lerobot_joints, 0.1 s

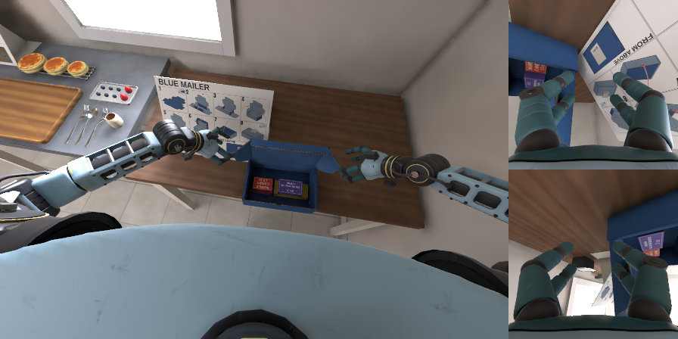R joints 43 82 -82 113 -98 21 57, 426 -274 938, 42 45 -79, -81 57 -11, 52, tips 19 -34 131, 19 34 131, -19 36 131, -19 -34 131. L joints 17 55 -48 115 -128 45 74, 443 139 939, 38 -48 -79, 86 50 11, 52, tips 19 34 131, 19 -34 131, -19 -36 131, -19 34 131. Torso joints 844. Base. Head 6 66. Camera 112 6 1520, 40 4 -91, 11 -99 0
{"right_j1.pos": 42.6, "right_j2.pos": 82.1, "right_j3.pos": -82.0, "right_j4.pos": 113.0, "right_j5.pos": -97.6, "right_j6.pos": 20.8, "right_j7.pos": 57.3, "right_grip.pos": 46, "right_thumb_x.pos": 18.9, "right_thumb_y.pos": -34.0, "right_thumb_z.pos": 131.0, "right_index_x.pos": 18.6, "right_index_y.pos": 33.9, "right_index_z.pos": 131.1, "right_middle_x.pos": -18.6, "right_middle_y.pos": 36.5, "right_middle_z.pos": 130.9, "right_ring_x.pos": -18.6, "right_ring_y.pos": -33.8, "right_ring_z.pos": 131.2, "left_j1.pos": 16.9, "left_j2.pos": 55.5, "left_j3.pos": -48.2, "left_j4.pos": 114.7, "left_j5.pos": -128.0, "left_j6.pos": 44.6, "left_j7.pos": 73.9, "left_grip.pos": 46, "left_thumb_x.pos": 18.8, "left_thumb_y.pos": 34.0, "left_thumb_z.pos": 130.9, "left_index_x.pos": 18.6, "left_index_y.pos": -33.9, "left_index_z.pos": 131.3, "left_middle_x.pos": -18.6, "left_middle_y.pos": -36.1, "left_middle_z.pos": 131.5, "left_ring_x.pos": -18.6, "left_ring_y.pos": 34.0, "left_ring_z.pos": 131.1, "t1.pos": 843.6, "forward.pos": 0.0, "left.pos": 0.0, "turn_left.pos": 0.0, "pan.pos": 6.1, "tilt.pos": 65.9}

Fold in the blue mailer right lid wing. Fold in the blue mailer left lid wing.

{"right_j1.pos": 42.6, "right_j2.pos": 78.7, "right_j3.pos": -80.9, "right_j4.pos": 110.4, "right_j5.pos": -84.5, "right_j6.pos": 23.9, "right_j7.pos": 41.6, "right_grip.pos": 46, "right_thumb_x.pos": 18.9, "right_thumb_y.pos": -34.1, "right_thumb_z.pos": 131.0, "right_index_x.pos": 18.6, "right_index_y.pos": 34.7, "right_index_z.pos": 131.3, "right_middle_x.pos": -18.6, "right_middle_y.pos": 37.5, "right_middle_z.pos": 130.9, "right_ring_x.pos": -18.6, "right_ring_y.pos": -34.0, "right_ring_z.pos": 131.2, "left_j1.pos": 20.0, "left_j2.pos": 53.2, "left_j3.pos": -50.6, "left_j4.pos": 110.4, "left_j5.pos": -116.0, "left_j6.pos": 43.3, "left_j7.pos": 59.7, "left_grip.pos": 46, "left_thumb_x.pos": 18.8, "left_thumb_y.pos": 34.1, "left_thumb_z.pos": 131.2, "left_index_x.pos": 18.6, "left_index_y.pos": -34.1, "left_index_z.pos": 131.4, "left_middle_x.pos": -18.6, "left_middle_y.pos": -38.4, "left_middle_z.pos": 131.3, "left_ring_x.pos": -18.6, "left_ring_y.pos": 34.2, "left_ring_z.pos": 131.2, "t1.pos": 843.6, "forward.pos": 0.1, "left.pos": 0.0, "turn_left.pos": 0.0, "pan.pos": 6.1, "tilt.pos": 65.9}
